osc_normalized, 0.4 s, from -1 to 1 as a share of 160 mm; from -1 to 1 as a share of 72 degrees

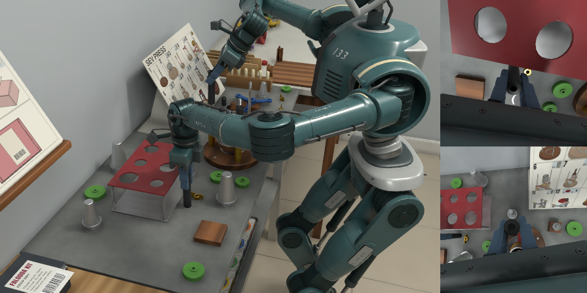R 433 -153 254, 58 -9 -81, -16 -99 0, 20. L 506 129 81, 0 0 -100, -33 -94 0, 20. Base. Camera 471 1159 828, -4 -85 -53, -100 5 1

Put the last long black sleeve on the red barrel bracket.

[0.001, 0.002, -0.334, 0.000, 0.003, -0.007, 0.74, 0.000, 0.000, 0.000, 0.000, 0.000, 0.000, 0.75, 0.000, 0.000, 0.000]
